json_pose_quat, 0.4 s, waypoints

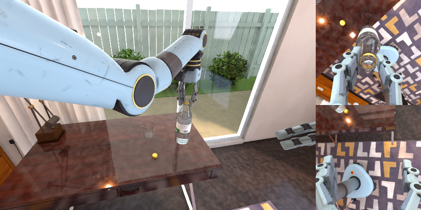R 588 -97 391, 14 56 -82, 73 -62 -29, 104. L 622 231 403, -1 0 -100, 0 -100 0, 26. Head 34 28. Camera 147 51 658, 73 49 -47, 56 -83 0
{"right": {"position": [0.588, -0.097, 0.391], "rotation": [0.241, -0.881, -0.366, -0.178], "gripper": 0.104}, "left": {"position": [0.622, 0.231, 0.403], "rotation": [0.000, -1.000, 0.000, 0.004], "gripper": 0.026}, "head": [0.593, 0.490]}

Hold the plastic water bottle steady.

{"right": {"position": [0.614, -0.045, 0.410], "rotation": [0.289, -0.784, -0.469, -0.286]}, "left": {"position": [0.646, 0.125, 0.468], "rotation": [-0.002, -1.000, 0.001, 0.003], "gripper": 0.023}, "head": [0.594, 0.491]}
